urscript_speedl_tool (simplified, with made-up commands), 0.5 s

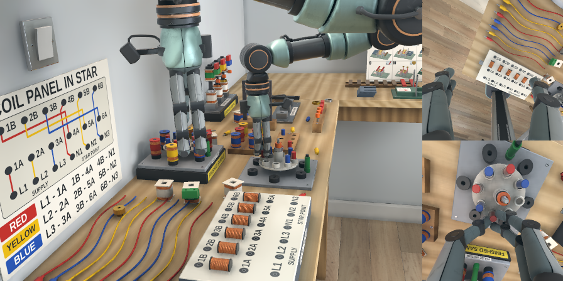R 104 424 1142, 3 100 -5, 6 -5 -100, 1, tips 0 -10 145, 12 12 147, -12 3 145. L -46 207 663, 0 100 0, -13 0 99, 126, tips 0 75 145, 12 -74 147, -12 -74 147. Base. Camera 1288, -2 32 95, 100 5 0

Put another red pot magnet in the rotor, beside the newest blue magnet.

right: speedl(in_tool([0.000, 0.000, 0.000, 0.00, 0.00, 0.00]), a=5)
right: rq_move(223)
right: set_thumb([0.000, -0.016, 0.001])
right: set_index([0.000, 0.017, 0.003])
right: set_middle([0.000, 0.023, 0.002])
left: speedl(in_tool([0.000, 0.000, 0.000, 0.00, 0.00, 0.00]), a=5)
left: rq_move(0)
left: set_thumb([0.000, 0.000, 0.000])
left: set_index([0.000, 0.000, 0.000])
left: set_middle([0.000, 0.000, 0.000])
set_base([0.000, 0.000, 0.000])
